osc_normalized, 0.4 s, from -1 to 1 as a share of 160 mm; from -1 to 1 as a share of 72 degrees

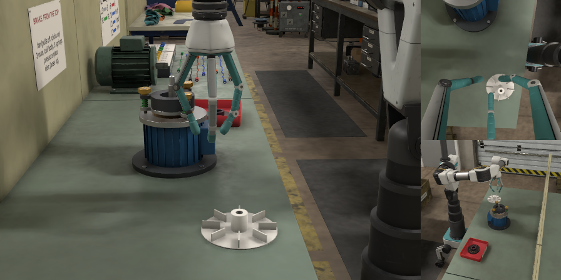R 417 90 161, 0 -1 -100, -89 46 0, 43, tips 0 -28 199, 24 14 199, -24 14 200. Base. Camera 428 1027 466, -1 -95 -32, -100 1 -1

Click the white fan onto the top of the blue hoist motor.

[-0.193, 0.345, -0.382, 0.005, 0.000, 0.067, 0.50, 0.000, 0.000, 0.000, 0.000, 0.000, 0.000, 0.000, 0.000, 0.000, 0.000, 0.000, 0.000]
